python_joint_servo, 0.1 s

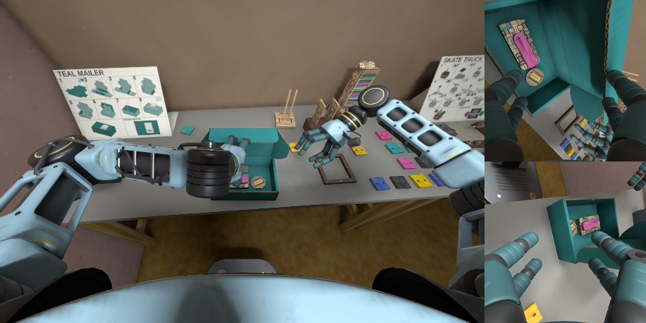R joints 61 58 -61 85 120 -93 -59, 450 -217 986, -30 65 -70, 20 76 62, 59, tips 19 -38 131, 19 37 131, -19 37 131, -19 -38 131. L joints 73 29 -79 138 39 -101 -98, 399 12 1032, 64 -17 -75, 72 -21 66, 95, tips 19 55 131, 19 -56 131, -19 -56 131, -19 56 131. Torso joints 717. Base. Head 0 54. Camera 126 -2 1407, 58 0 -81, 0 -100 0
right.servo_j([1.061, 1.006, -1.058, 1.489, 2.097, -1.616, -1.031])
right.gripper.move(0.059)
right.move_thumb(0.019, -0.038, 0.131)
right.move_index(0.019, 0.037, 0.131)
right.move_middle(-0.019, 0.037, 0.131)
right.move_ring(-0.019, -0.038, 0.131)
left.servo_j([1.271, 0.502, -1.381, 2.409, 0.681, -1.762, -1.706])
left.gripper.move(0.095)
left.move_thumb(0.019, 0.055, 0.131)
left.move_index(0.019, -0.056, 0.131)
left.move_middle(-0.019, -0.056, 0.131)
left.move_ring(-0.019, 0.056, 0.131)
torso.move(0.717)
base.move(0.000, 0.000, 0.000)
head.move(-0.001, 0.949)

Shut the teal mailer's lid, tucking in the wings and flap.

right.servo_j([1.107, 0.704, -1.042, 0.969, 2.244, -1.789, -1.134])
right.gripper.move(0.060)
right.move_index(0.019, 0.038, 0.131)
right.move_middle(-0.019, 0.038, 0.131)
left.servo_j([1.365, 0.542, -1.156, 2.257, 1.204, -1.791, -1.879])
left.gripper.move(0.096)
left.move_thumb(0.018, 0.056, 0.131)
left.move_middle(-0.019, -0.057, 0.131)
